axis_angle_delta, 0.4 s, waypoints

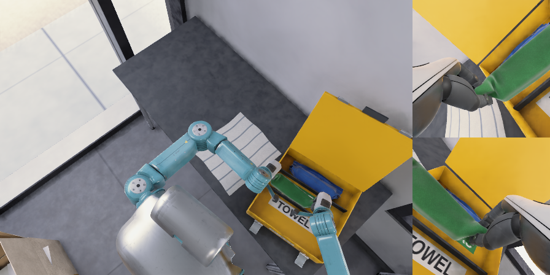R 515 -246 177, 0 0 -100, 99 16 0, 0, tips 16 35 126, 21 49 125, 6 49 126. L 489 -40 177, 0 -1 -100, -100 -8 0, 0, tips 17 -38 125, 21 -53 126, 6 -46 125. Base. Camera 115 -105 1339, 25 30 -92, 70 -72 -4

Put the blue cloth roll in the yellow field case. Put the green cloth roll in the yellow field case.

right position: 0.0 0.0 0.0; thumb: 0.3 3.5 -1.6; index: -0.3 -2.2 -1.1; middle: -0.1 -1.1 -0.6
left position: 0.0 0.0 0.0; thumb: 0.2 -3.2 -1.5; index: -0.2 2.2 -1.1; middle: -0.1 1.0 -0.6
base: -0.1 -0.9 0.1
